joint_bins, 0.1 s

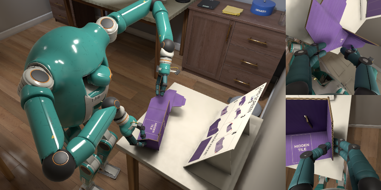R joints 77 57 -75 137 -141 83 12, 414 -100 870, 52 13 -85, 1 -99 -15, 0, tips 0 -13 144, 12 1 145, -12 1 146. L joints 84 94 -85 130 -67 31 -20, 383 174 926, 16 -64 -75, 48 -62 62, 36, tips 0 27 146, 12 -26 146, -12 -27 147. Torso joints 457. Base. Camera 682 -652 1713, -32 66 -68, 90 44 0

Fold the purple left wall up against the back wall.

128 128 128 127 129 127 128 0 128 128 128 128 128 128 128 128 128 101 127 146 118 151 130 79 74 128 128 128 128 128 128 128 128 128 129 128 128 128
